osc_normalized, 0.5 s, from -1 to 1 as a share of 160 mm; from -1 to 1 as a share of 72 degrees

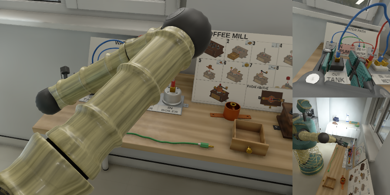R 758 -164 109, 95 -24 -18, -26 -96 -10, 40. Camera -114 -459 619, 83 6 -55, 8 -100 1

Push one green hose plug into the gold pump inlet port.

[-0.307, 0.011, 0.126, 0.318, 0.244, -0.297, -0.07]
